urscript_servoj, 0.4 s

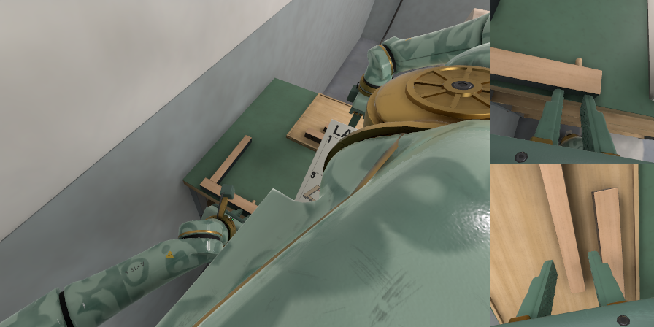R joints 78 110 -115 89 -97 58 132, 154 -668 82, 2 0 -100, -12 99 0, 36. L joints 57 -11 -112 82 43 -43 -133, 243 -250 19, 7 -66 -75, -99 -11 1, 20. Torso joints 428. Base. Head -52 54. Camera 83 -57 605, 36 -45 -81, -78 -62 0
servoj([1.3542, 1.9197, -2.0001, 1.5450, -1.6956, 1.0198, 2.3003]) # right
rq_move(172) # right
servoj([1.0005, -0.1944, -1.9591, 1.4304, 0.7559, -0.7458, -2.3280]) # left
rq_move(208) # left
set_torso([0.428])
set_base([0.000, 0.000, 0.0000])
set_head([-0.8992, 0.9503])

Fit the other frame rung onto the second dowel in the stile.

servoj([1.3472, 1.9210, -2.0157, 1.5230, -1.6847, 1.0076, 2.3209]) # right
set_base([0.000, 0.000, 0.0002])
